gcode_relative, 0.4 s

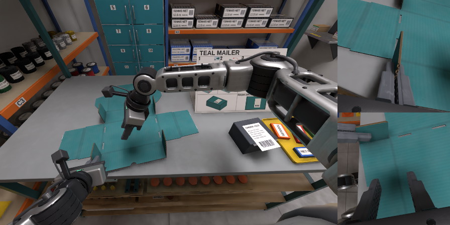R 439 52 120, 1 47 -88, 100 -2 0, 40. L 393 169 52, 80 -1 -60, -2 -100 0, 2. Base. Head -15 45. Camera 118 -21 499, 68 -18 -71, -26 -97 0

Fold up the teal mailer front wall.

T2 G91 G1 X31.7 Y0.2 Z14.8 A0.6 B28.9 C0.6 S0.0
